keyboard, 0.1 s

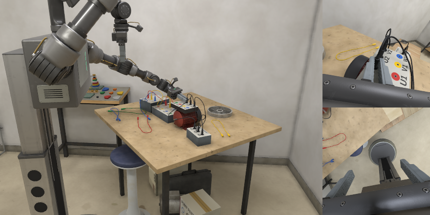R -181 186 1226, 0 100 0, 10 0 -99, 110. L 164 532 1651, 74 33 -59, -62 0 -78, 10. Base. Camera 709, 0 34 94, 100 0 0

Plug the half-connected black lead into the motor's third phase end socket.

L> z13
